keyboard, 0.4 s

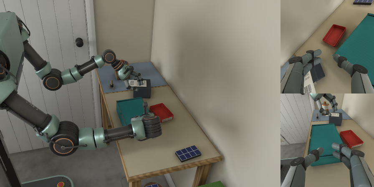R 34 702 843, -15 51 85, 98 -5 20, 21, tips 0 -18 146, 12 20 147, -12 22 147. L 15 692 1105, 69 72 -8, -47 37 -80, 29, tips 0 24 145, 12 -23 147, -12 -23 147. Base. Camera 836, 2 56 83, 100 -4 0

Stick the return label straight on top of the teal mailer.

R> x17 thumb 0 7 0 index 0 -6 0 middle 0 -7 0 L> a44 f13 w57 i20 e10 l8
